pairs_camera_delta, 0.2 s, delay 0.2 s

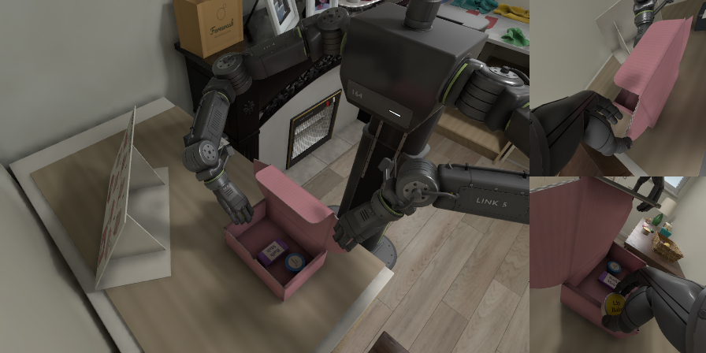R -62 95 883, 13 56 82, 68 55 -49, 37, tips 14 14 104, 18 63 105, 4 66 105, -11 59 102, -23 61 92. L 192 124 707, 11 53 84, 95 -31 7, 31, tips 13 -17 104, 17 -61 106, 3 -61 106, -11 -62 102, -23 -63 92. Base. Camera 824, 2 -68 -73

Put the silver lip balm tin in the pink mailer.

R: position x=+29 y=+50 z=-9 rotation rx=-0.2 ry=-1.8 rz=+1.6 grip=-14 thumb thumb_x=-1 thumb_y=+18 thumb_z=-4 index index_x=-1 index_y=-10 index_z=-2 middle middle_x=+0 middle_y=-7 middle_z=-1 ring ring_x=+0 ring_y=-3 ring_z=-1 little little_x=+0 little_y=-1 little_z=+0 | L: position x=+0 y=+0 z=+0 grip=+1 thumb thumb_x=+0 thumb_y=+0 thumb_z=+0 index index_x=+0 index_y=+0 index_z=+0 middle middle_x=+0 middle_y=+0 middle_z=+0 ring ring_x=+0 ring_y=+0 ring_z=+0 little little_x=+0 little_y=+0 little_z=+0 | base forward=+0 left=+0 turn_left=+0.0
